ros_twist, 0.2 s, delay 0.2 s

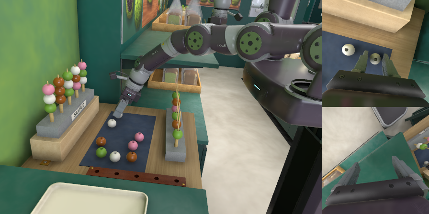R 219 -405 259, 0 0 -100, 43 90 0, 94. L 598 -143 1, 44 4 -90, 8 -100 -1, 42. Base. Camera 393 740 450, 3 -91 -42, -99 -8 9

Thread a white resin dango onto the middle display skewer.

right_twist: {linear: {x: 0.000, y: 0.000, z: 0.000}, angular: {x: 0.00, y: 0.00, z: 0.00}}
right_gripper: {position: 0.094}
left_twist: {linear: {x: 0.001, y: 0.000, z: -0.002}, angular: {x: 0.00, y: 0.00, z: 0.00}}
left_gripper: {position: 0.042}
cmd_vel: {linear: {x: 0.000, y: 0.000}, angular: {z: 0.00}}
